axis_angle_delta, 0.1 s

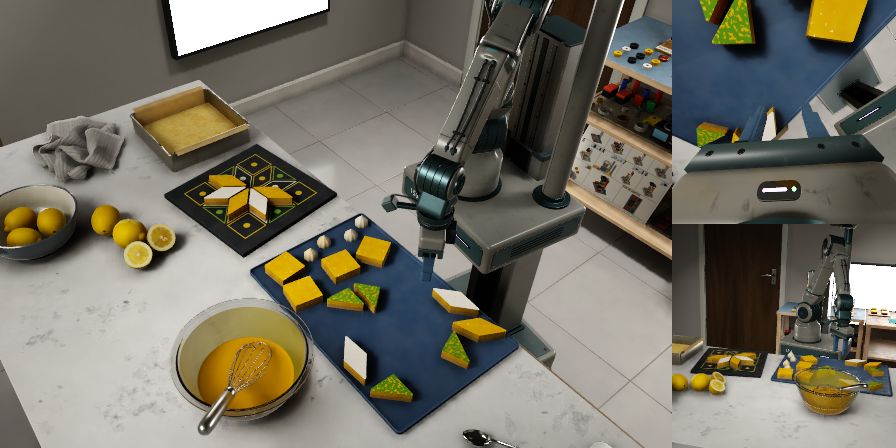R 365 245 69, 1 0 -100, -61 -79 0, 51. Base. Camera 975 954 1004, -36 -65 -67, -87 49 1

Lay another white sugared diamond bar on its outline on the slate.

position: -1.8 5.0 -0.8; rotation: 0.25 0.18 -0.95 1.7
base: 0.0 0.0 0.0
